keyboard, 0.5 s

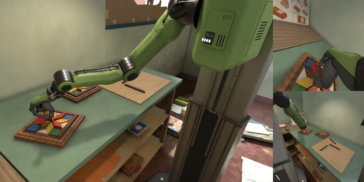R -367 503 628, -3 100 -2, -98 -2 20, 13, tips 17 27 107, 18 65 108, 6 44 64, -10 42 57. Base. Camera 572, 4 47 88, 100 -9 0

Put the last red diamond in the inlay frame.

> w1 e1 x13 B 0 0 2.4
